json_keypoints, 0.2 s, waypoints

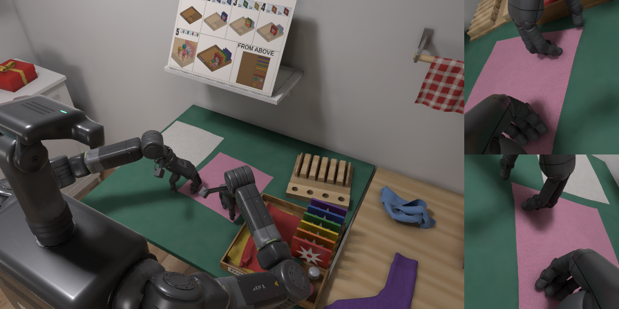R 490 -48 20, -11 -13 -99, 64 75 -16, 44, tips 15 17 124, 21 77 126, 4 77 125, -13 77 122, -28 79 109. L 491 136 20, -10 12 -99, -63 76 16, 46, tips 15 -16 124, 21 -78 126, 4 -77 125, -12 -78 122, -28 -80 109. Base. Camera -147 -469 956, 63 40 -67, 51 -86 -3
{"right": {"points": [503.2, -33.1, 138.5, 469.8, -72.4, 25.5, 511.1, -24.0, 14.9], "thumb": [14.8, 17.2, 124.1], "index": [20.9, 76.7, 126.0], "middle": [3.7, 76.6, 125.0], "ring": [-12.6, 77.0, 121.8], "little": [-28.0, 79.2, 109.1]}, "left": {"points": [503.6, 121.0, 138.5, 470.7, 160.7, 25.3, 512.3, 111.0, 14.8], "thumb": [14.9, -16.5, 124.4], "index": [20.7, -77.7, 125.5], "middle": [3.9, -76.7, 125.1], "ring": [-12.5, -77.5, 121.9], "little": [-27.9, -79.9, 109.5]}, "base": [0.0, 0.0, 0.000]}

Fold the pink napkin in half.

{"right": {"points": [496.6, -32.3, 134.3, 462.2, -72.3, 21.8, 502.7, -24.3, 10.5], "thumb": [15.1, 17.4, 124.1], "index": [22.0, 75.1, 126.2], "middle": [3.7, 76.7, 125.0], "ring": [-12.6, 77.2, 121.8], "little": [-27.9, 79.4, 109.1]}, "left": {"points": [497.5, 121.1, 134.2, 463.9, 161.2, 21.5, 504.2, 112.5, 10.4], "thumb": [15.0, -16.6, 124.4], "index": [21.2, -75.5, 125.1], "middle": [4.0, -77.4, 125.3], "ring": [-12.5, -77.3, 121.9], "little": [-27.8, -80.0, 109.5]}}
